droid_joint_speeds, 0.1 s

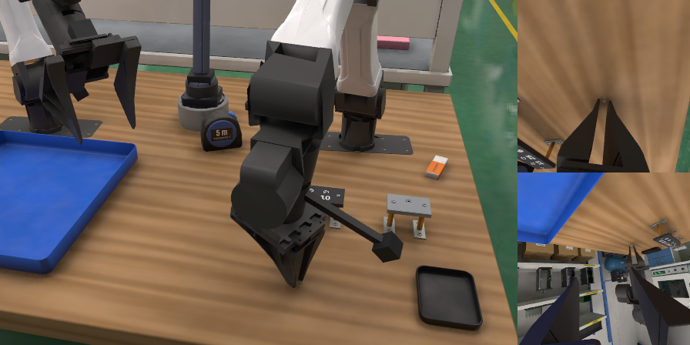R joints 45 -25 134 18 92 -1, 296 -72 136, 58 54 -61, -70 71 -3, 75. L joints 16 29 92 63 80 -108, 432 205 13, -12 -14 -98, 83 -56 -2, 13. Camera 892 211 469, -83 -9 -55, -11 99 0

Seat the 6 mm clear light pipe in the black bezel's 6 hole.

[0.00, 0.00, 0.00, 0.00, 0.00, 0.00, 0.00, 0.00, 0.00, 0.00, 0.00, 0.00, 0.00, 0.86]
